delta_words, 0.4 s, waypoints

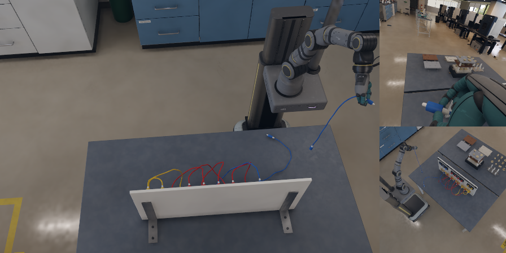R 610 1052 764, 44 87 -23, -56 6 -83, 4, tips 14 25 91, 15 45 93, 5 38 54. Base. Camera 1574, -3 84 54, 100 3 0

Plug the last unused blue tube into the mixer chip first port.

R close 4t502517491i504483488m500500500 B500500500
